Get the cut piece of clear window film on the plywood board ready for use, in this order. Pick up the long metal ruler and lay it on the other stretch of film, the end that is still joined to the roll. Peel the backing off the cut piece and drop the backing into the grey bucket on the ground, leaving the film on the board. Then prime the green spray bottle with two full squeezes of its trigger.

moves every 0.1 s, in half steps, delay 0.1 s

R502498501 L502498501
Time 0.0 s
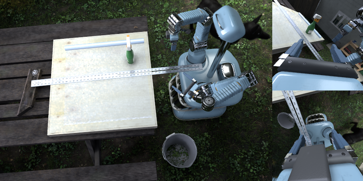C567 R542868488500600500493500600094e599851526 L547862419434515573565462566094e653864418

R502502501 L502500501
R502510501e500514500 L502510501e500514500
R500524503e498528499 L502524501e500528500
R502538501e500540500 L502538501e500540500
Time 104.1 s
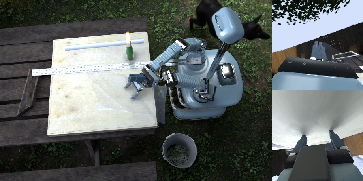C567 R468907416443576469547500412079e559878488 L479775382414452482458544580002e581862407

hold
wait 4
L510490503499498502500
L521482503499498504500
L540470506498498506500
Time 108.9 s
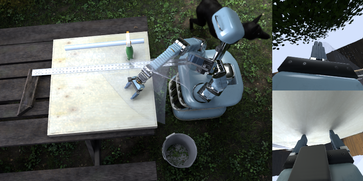C567 R468907416443576469547500412079e559878488 L546738385435426486437543565002e603858405

hold
hold
hold
hold
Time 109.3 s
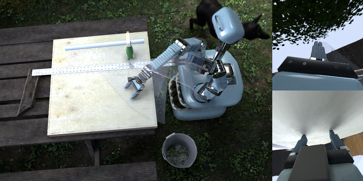C567 R468907416443576469547500412079e559878488 L546738385435426486437543565002e603858405

hold
hold
hold
hold
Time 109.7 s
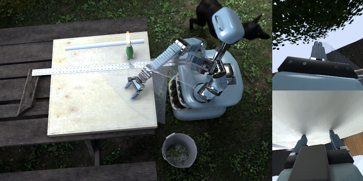C567 R468907416443576469547500412079e559878488 L546738385435426486437543565002e603858405

hold
hold
hold
hold
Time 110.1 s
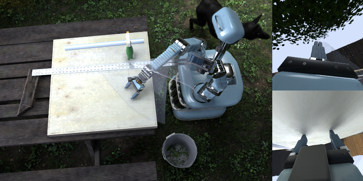C567 R468907416443576469547500412079e559878488 L546738385435426486437543565002e603858405

hold
hold
hold
hold
L513494503
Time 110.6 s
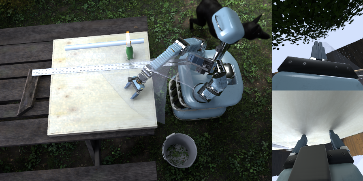C567 R468907416443576469547500412079e559878488 L546738385435426486437543565002e603858405

L526490507499498502500
L547486509498498506500
L563482512495496509500
L579480510494496510500
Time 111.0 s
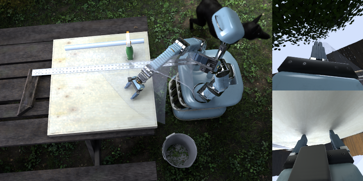C567 R468907416443576469547500412079e559878488 L552736386437424485435542564002e605858405

L583478514494496510500
L586478513494496510500
L587478512494496513500
L587480512494496513500
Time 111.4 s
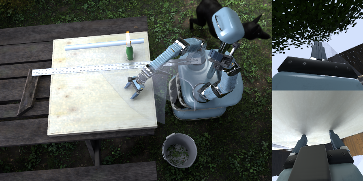C567 R468907416443576469547500412079e559878488 L571732388443419487430540559002e612859401

L587482512494496513500
L586484513494496513500
L587484512494494513500
L587486509494494513500
